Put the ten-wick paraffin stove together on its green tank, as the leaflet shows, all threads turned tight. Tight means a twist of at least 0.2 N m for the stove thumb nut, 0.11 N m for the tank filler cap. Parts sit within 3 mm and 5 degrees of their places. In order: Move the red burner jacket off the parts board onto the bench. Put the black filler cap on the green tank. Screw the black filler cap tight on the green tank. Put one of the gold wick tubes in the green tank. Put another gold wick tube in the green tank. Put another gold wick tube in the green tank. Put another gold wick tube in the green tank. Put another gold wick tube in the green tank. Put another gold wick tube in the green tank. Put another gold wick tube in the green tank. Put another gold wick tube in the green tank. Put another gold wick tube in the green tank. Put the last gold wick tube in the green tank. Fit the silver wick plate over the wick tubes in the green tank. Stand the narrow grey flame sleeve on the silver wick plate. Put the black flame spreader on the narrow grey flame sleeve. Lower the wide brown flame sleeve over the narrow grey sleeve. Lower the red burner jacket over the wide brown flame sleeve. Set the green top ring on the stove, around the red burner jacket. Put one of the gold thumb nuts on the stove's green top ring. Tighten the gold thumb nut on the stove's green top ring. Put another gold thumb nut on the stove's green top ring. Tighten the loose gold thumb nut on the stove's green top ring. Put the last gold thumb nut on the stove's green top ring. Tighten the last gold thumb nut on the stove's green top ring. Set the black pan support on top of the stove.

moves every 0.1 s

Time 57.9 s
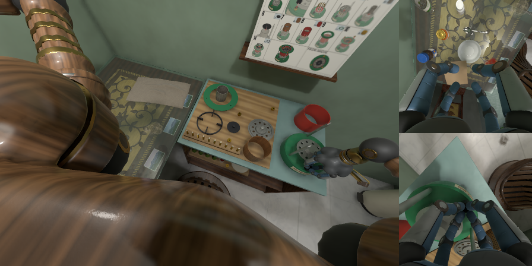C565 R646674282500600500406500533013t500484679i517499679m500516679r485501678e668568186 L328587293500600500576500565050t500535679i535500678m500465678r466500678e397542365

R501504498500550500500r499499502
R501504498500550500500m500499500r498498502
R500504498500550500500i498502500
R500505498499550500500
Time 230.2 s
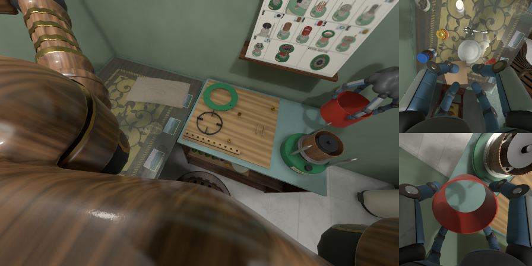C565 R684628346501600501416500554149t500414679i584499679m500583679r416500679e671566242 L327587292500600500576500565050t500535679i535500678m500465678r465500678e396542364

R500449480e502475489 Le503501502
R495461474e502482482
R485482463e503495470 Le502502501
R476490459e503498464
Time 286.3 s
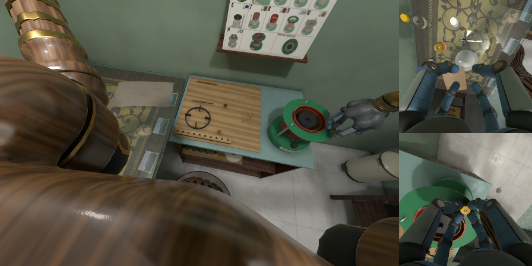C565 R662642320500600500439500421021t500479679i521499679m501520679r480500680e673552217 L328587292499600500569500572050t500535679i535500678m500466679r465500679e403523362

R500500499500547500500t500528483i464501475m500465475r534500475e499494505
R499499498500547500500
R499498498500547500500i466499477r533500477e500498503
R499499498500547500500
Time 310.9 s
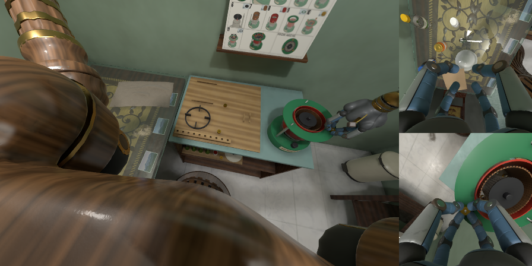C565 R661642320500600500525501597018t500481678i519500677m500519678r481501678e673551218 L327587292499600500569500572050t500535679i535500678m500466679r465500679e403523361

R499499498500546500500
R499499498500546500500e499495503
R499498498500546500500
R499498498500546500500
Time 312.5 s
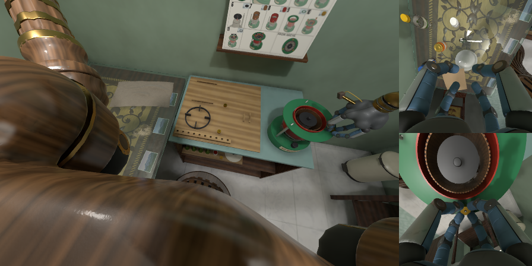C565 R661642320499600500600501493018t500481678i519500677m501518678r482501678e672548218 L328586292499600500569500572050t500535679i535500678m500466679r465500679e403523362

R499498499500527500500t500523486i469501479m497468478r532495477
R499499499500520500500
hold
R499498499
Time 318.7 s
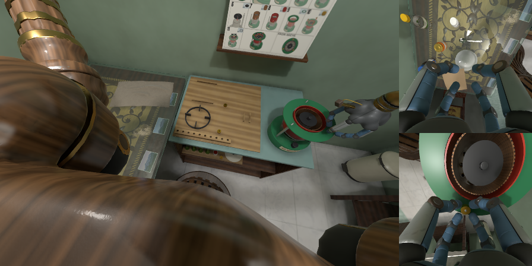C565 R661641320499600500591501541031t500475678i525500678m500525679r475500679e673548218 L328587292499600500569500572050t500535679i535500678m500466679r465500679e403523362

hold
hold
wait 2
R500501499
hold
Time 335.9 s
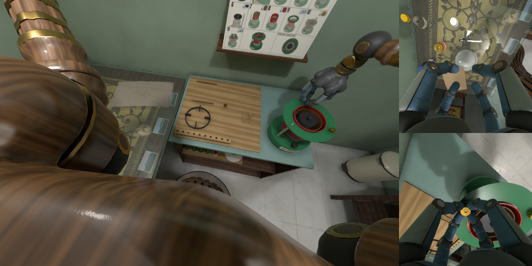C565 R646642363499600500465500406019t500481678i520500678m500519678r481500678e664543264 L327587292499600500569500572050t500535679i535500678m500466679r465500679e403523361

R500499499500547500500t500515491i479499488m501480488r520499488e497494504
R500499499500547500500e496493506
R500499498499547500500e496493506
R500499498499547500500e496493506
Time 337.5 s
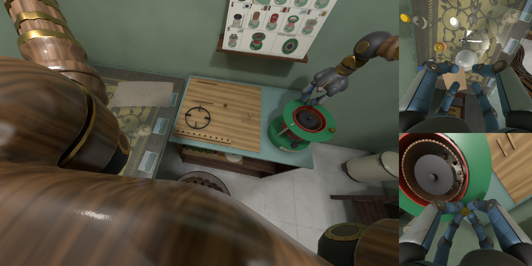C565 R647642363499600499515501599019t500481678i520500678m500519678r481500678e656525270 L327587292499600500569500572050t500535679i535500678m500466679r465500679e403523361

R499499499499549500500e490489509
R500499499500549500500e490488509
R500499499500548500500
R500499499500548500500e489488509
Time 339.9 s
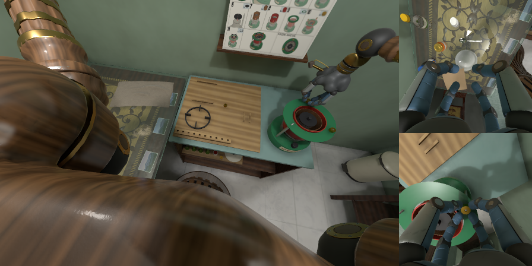C565 R646640363499600500600501510028t500477678i523501679m500524679r477500679e663541263 L328587292499600500569500572050t500535679i535500678m500466679r465500679e403523361

R501501498500452500500t500499500i502500500r498500500
R501501498500453500500t500498500m500501500r498500500
R500499499501453500500r498500500
R500500498500453500500t500499501
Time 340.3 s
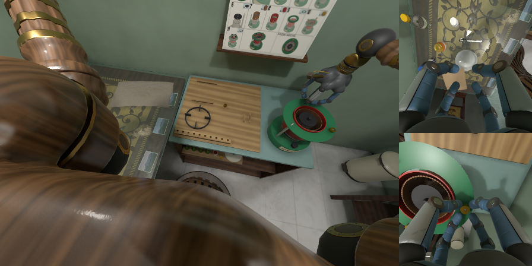C565 R646640363498600500574501567030t500476678i525501679m500525679r476500679e666554261 L327587292499600500569500572050t500535679i535500678m500466679r465500679e403523361

R500500498500453500500t500499501e499504503
R500500499500453500500
R500499499501453500500e499505504
R500499499501454500500
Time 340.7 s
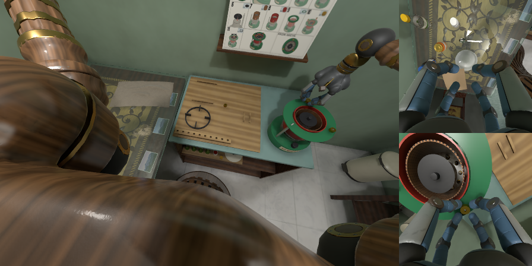C565 R646640363499600499511501599031t500475679i525501679m500526679r475500679e666556261 L328587292499600500569500572050t500535679i535500678m500466679r465500679e403523361

R501500498500454500500e499504503
R500500499500453500500e498500505
R500499499500453500500
R500499499500453500500e499504503
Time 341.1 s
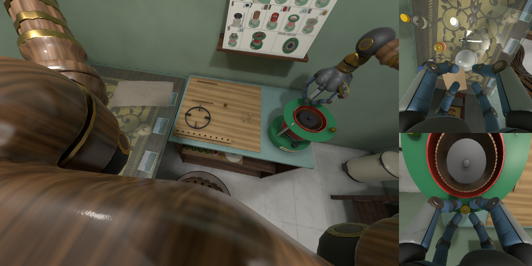C565 R646640363499600499443500582031t500474679i525501679m500526679r475500679e666556262 L328586292499600500569500572050t500535679i535500678m500466679r465500679e403522361

R500500499501453501500
R500500499501454501500e499501503
R501500498501454500500
R500498499501453500500
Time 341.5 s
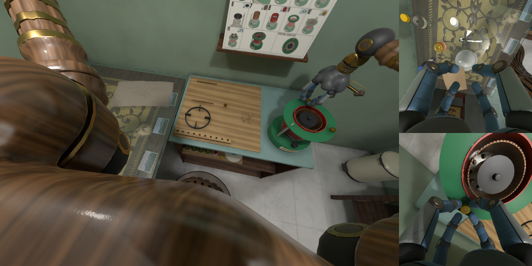C565 R646640363499600499401499515031t500474679i525501679m500526679r475500679e666558261 L328586292499600500569500572050t500535679i535500678m500466679r465500679e403522361

R500499499500453500500e499501502
R501500498500453500500
R501500498501454500500e499502503
R500501499501454500500 Le503501502
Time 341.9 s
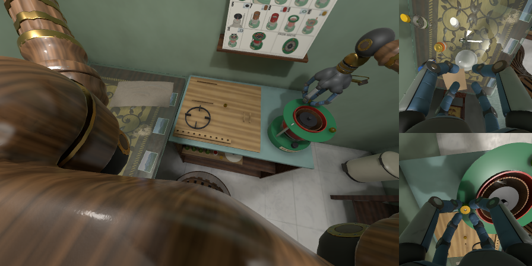C565 R646640363499600499416499446031t500474679i525501679m500526679r475500679e666558261 L328586292499600500569500572050t500535679i535500678m500466679r465500679e403522361

R500500499501453500500
R500500499501453500500
R500502498501453500500e500505500
R500501498501454500500
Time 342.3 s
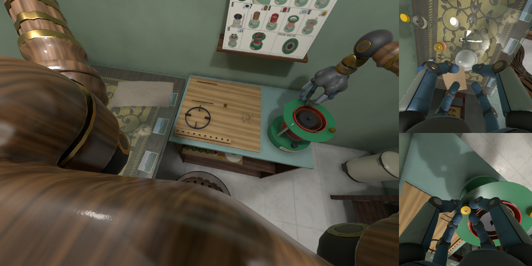C565 R646641363500600500472500404032t500474679i525501679m500526679r475500679e666560261 L328587292499600500569500572050t500535679i535500678m500466679r465500679e403523361

R501500498500466500500
R501500498500485500500
hold
R500499499
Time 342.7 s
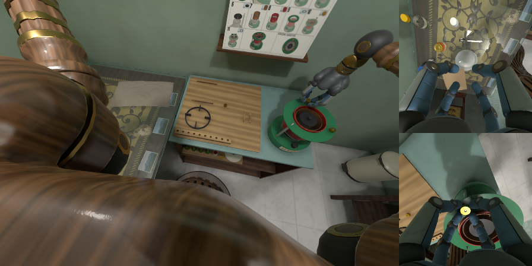C565 R647641363500600500503500400032t500474679i525501679m500526679r475500679e667560260 L328587292499600500569500572050t500535679i535500678m500466679r465500679e403523361

Rt500501500
Rt500505500i495499500m500495500r504500500
hold
R500499498500512500500t500505500i495500500m500495500r505500500e499499503
R500500498500532500500t500505500i495500500m500495500r505500500
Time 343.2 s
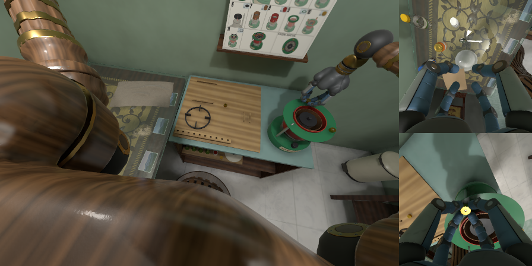C565 R646641363500600500500500400024t500479679i522500679m500522679r478500679e667560261 L328587292499600500569500572050t500535679i535500678m500466679r465500679e403522361

R500500499500544500500t500501500i500501500m500497500r505500500e499499502
R500500498500547500500t500504498i495501498m500496498r503500499
R500500498500547500500t500513492i481500489m500482489r516500490e499498502
R500500498500547500500t500522487i469500480m500470481r528500481
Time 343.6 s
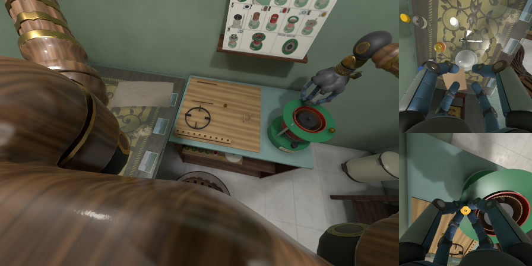C565 R646642363500600500439500420021t500479680i522499680m500520679r480500679e667560261 L328587292499600500569500572050t500535679i535500678m500466679r465500679e403523361

R500499498500547500500t500526483i464501475m500466476r533500476e499501503
R500499498500547500500e499500503
R500499498500546500500t500525484i466500477
R500498498500546500500e499499502
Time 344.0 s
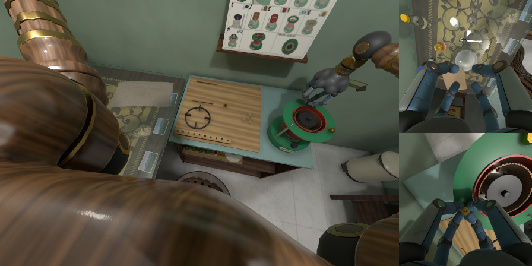C565 R646642363500600500401500489018t500481678i519501678m499519678r481499678e666560260 L327587292499600500569500572050t500535679i535500678m500466679r465500679e403523361

R500498498500547500500m502467477r533501477
R500498499500547500500e498498505
R500499499500547500500
R499498498500547500500e499498502
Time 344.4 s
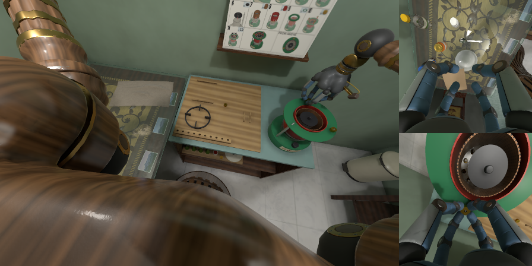C565 R646640363501600500413501549018t500481678i519501678m499519678r481499678e666558261 L327586292499600500569500572050t500535679i535500678m500466679r465500679e403522361

R500498498500547500500i467498477
R500499498500547500500e499500503
R499498498500547500500e499498502
R499499498501547500500
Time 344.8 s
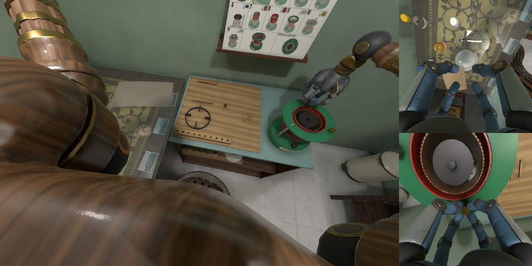C565 R646642363501600500476501597018t500481678i519500678m499519678r481500678e666558261 L327587292499600500569500572050t500535679i535500678m500466679r465500679e403523361

R499499498501546500500e499500503
R500498498500546501500
R500499499500547501500e498497505
R499499499500547500500
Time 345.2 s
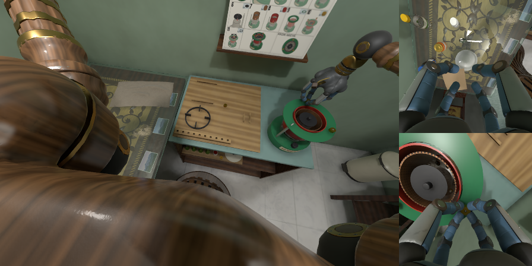C565 R646642363500600500537500593018t500481678i519500678m499519678r481500678e666557261 L327587292499600500569500572050t500535679i535500678m500466679r465500679e403523361

R499498498500547500500
R499499498500547500500e499501503
R500499498500547500500i467497477m503467477r533501477e499497502
R499499498501546500500
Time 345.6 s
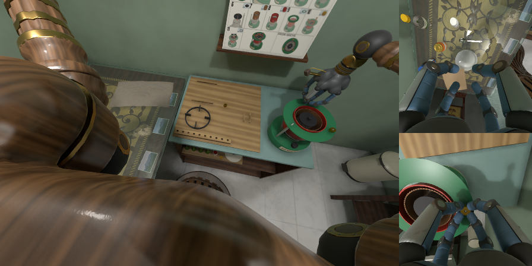C565 R646642363500600499589500545018t500481678i519500678m499519678r481500678e666556261 L327586292499600500569500572050t500535679i535500678m500466679r465500679e403522361

R499499499501546500500e499500503
R500499499500547500500
R500499499500547501500e499498502
R499499499500547500500
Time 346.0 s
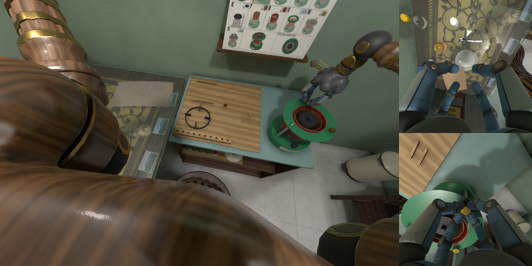C565 R646642363500600500597500475018t500481678i519499678m501519678r482500678e666555261 L327587292499600500569500572050t500535679i535500678m500466679r465500679e403523361

R499499499500547500500e499498502
R500499499501547500500
R500499499500538500500e499497501
R500499499500519500500
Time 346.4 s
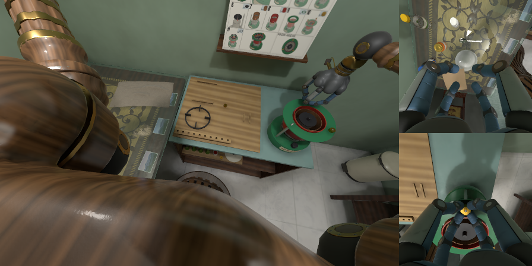C565 R646642363500600500557500418018t500481678i519499678m501519678r482501678e666555261 L327587292499600500569500572050t500535679i535500678m500466679r465500679e403523361

hold
Rt500524485i466499477m500467477r532499477
hold
R500498499t500514493i480499489m500480489r519500489
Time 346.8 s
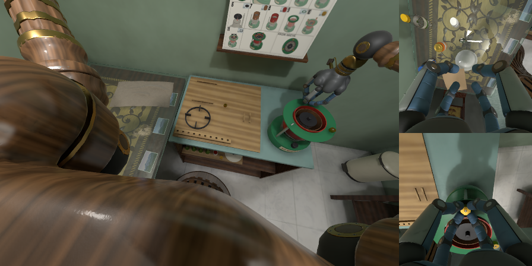C565 R646642363500600500549500413018t500481678i519499678m500519678r482500678e666554261 L327587292499600500569500572050t500535679i535500678m500466679r465500679e403523361

R500496499t500501499i498500499m501498499r502501499
R500495499500491500500t500499500i501500500m501501500r499501500
R500495499500472500500t500499499i501499499m501501499
R500497498500458500500t500498499i501499499m501501499r499500499e499501503
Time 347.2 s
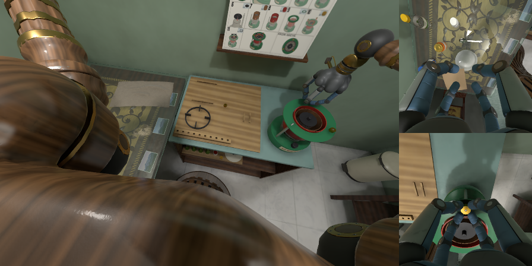C565 R646641363500600500559500419022t500479679i521500679m500521679r480500679e666554261 L327587292499600500569500572050t500535679i535500678m500466679r465500679e403523361

R500499498500454500500t500497500i502499500m500502500r498500500
R500499499500453500500t500496500i504500500m500504500r496500500
R501500499500453500500i503500500e499505504
R501500499500453500500t500498500i502501500r497500500
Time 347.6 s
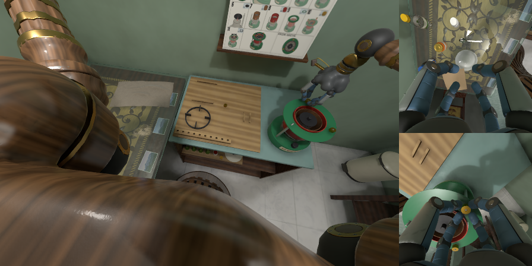C565 R646640363500600500597500477028t500476678i524499679m501524678r477500678e666555261 L328587292499600500569500572050t500535679i535500678m500466679r465500679e403523361

R500500498500453500500e499502503
R500500498500454500500
R500499499500454500500r499500500e499502503
R500499499500453501500i501500500m499501500r499500500
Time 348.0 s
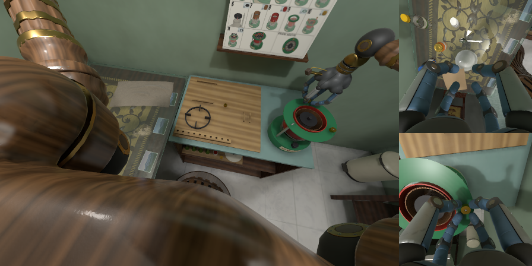C565 R646640363500600500584500554031t500475678i525500679m501525678r475500678e666556261 L328586292499600500569500572050t500535679i535500678m500466679r465500679e403522361

R501500499500453500500e499505504
R501500498500454500500
R500499499500453500500e499502503
R500499499500453500500
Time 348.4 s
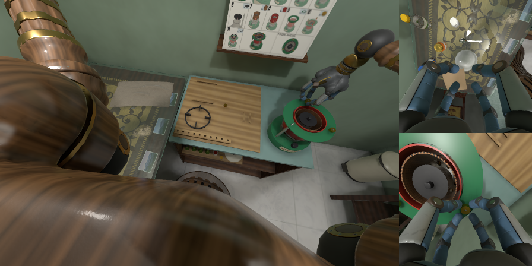C565 R646641363500600500527500596032t500475678i526500679m500526678r475500678e666558261 L328587292499600500569500572050t500535679i535500678m500466679r465500679e403523361

R500499499500454500500e499500502
R500500499500454500500
R500499499500453500500e499503503
R501499499500453500500
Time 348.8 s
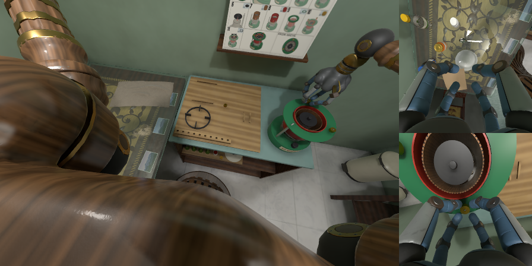C565 R646641363500600500457500590032t500475678i526500679m500526678r475500678e666558261 L328587292499600500569500572050t500535679i535500678m500466679r465500679e403523361

R501499498500453500500e499502503
R500500498500453500500
R500500498500454500500e499501503
R500500498500454500500
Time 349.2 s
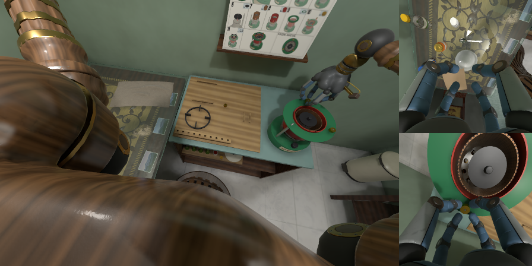C565 R646640363500600500412500547032t500475678i526500679m500526678r475500678e667559261 L328587292499600500569500572050t500535679i535500678m500466679r465500679e403522361

R500499499501453500500e499500503
R500500499501453500500
R500499499500453500500e499503503
R500500498500453500500
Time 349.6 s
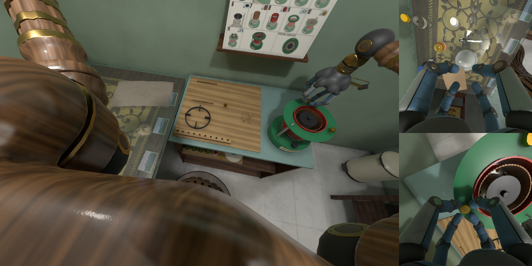C565 R646640363500600500405500469032t500475678i526500679m500526678r474500678e667560261 L328587292499600500569500572050t500535679i535500678m500466679r465500679e403523361

R501501498500454500500e499502503
R501501499501454500500
R500499499501453500500e499500502 Le503501501
R500501498500453500500
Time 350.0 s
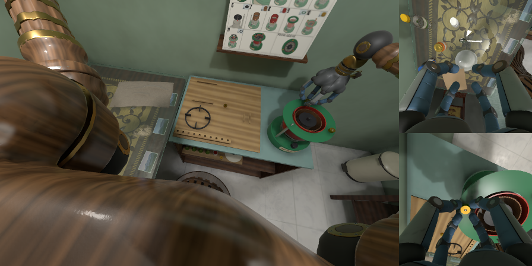C565 R646641363500600500449500414032t500475678i526500679m500526678r474500678e667560260 L328587292499600500569500572050t500535679i535500678m500466679r465500679e403523361

R501500499500453500500e499501502
R501501499500460500500
R500500499501478500500
R500500499501493500500
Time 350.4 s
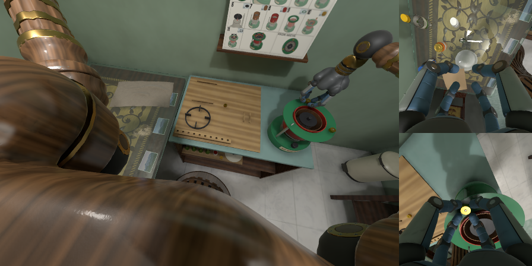C565 R646642363500600500502500400032t500475678i526500679m500526678r474500678e667561260 L328587292499600500569500572050t500535679i535500678m500466679r465500679e403522361

hold
hold
R500499498t500503500i497500500m500497500r502500500
R501499498499504500500t500504500i496500500m500496500r503500500
R501499498499520500500t500504500i495500500e498497505
